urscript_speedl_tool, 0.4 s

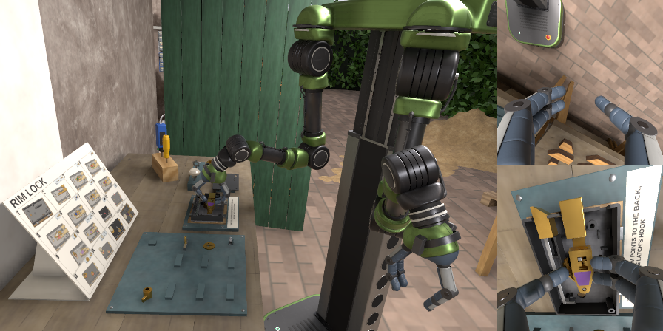R -108 586 1081, -10 99 -3, 99 10 -3, 29, tips 0 -23 129, 12 22 130, -12 23 130. L 339 434 492, 0 100 0, 53 0 -85, 43, tips 0 31 145, 12 -29 146, -12 -30 146. Base. Camera 616, 2 37 93, 100 -6 0

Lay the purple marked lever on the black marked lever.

speedl(in_tool([0.000, 0.000, 0.000, 0.00, 0.00, 0.00]), a=5) # right
rq_move(189) # right
set_thumb([0.000, -0.019, 0.005]) # right
set_index([0.000, 0.016, 0.003]) # right
set_middle([0.000, 0.016, 0.003]) # right
speedl(in_tool([0.000, 0.000, 0.000, 0.00, 0.00, 0.00]), a=5) # left
rq_move(168) # left
set_thumb([0.000, 0.000, 0.000]) # left
set_index([0.000, 0.000, 0.000]) # left
set_middle([0.000, 0.000, 0.000]) # left
set_base([0.000, 0.000, 0.000])
